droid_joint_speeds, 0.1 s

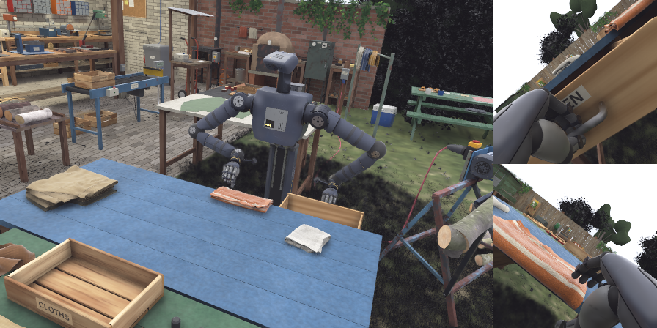R joints 16 53 -83 131 -60 -66 95, 381 -109 820, 64 17 -75, 72 19 66, 65, tips 15 7 125, 21 87 126, 4 87 125, -12 87 122, -27 87 110. L joints -15 71 -89 110 -88 -89 141, 176 340 706, 59 2 -81, -81 -1 -59, 0, tips 15 -37 123, 23 -51 125, 5 -50 125, -12 -53 122, -27 -52 109. Torso joints 671. Base. Camera 1912 585 1621, -86 -35 -38, -41 91 9

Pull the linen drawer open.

[0.00, 0.00, 0.00, 0.00, 0.00, 0.00, -0.01, 0.32, 0.000, 0.000, 0.000, 0.000, 0.000, 0.000, 0.000, 0.000, 0.000, 0.000, 0.000, 0.000, 0.000, 0.000, 0.000, -0.04, -0.02, -0.02, -0.03, -0.03, -0.05, 0.01, 1.00, 0.000, 0.000, 0.000, 0.000, 0.000, 0.000, 0.000, 0.000, 0.000, 0.000, 0.000, 0.000, 0.000, 0.000, 0.000, 0.000, 0.000, 0.000, 0.00]
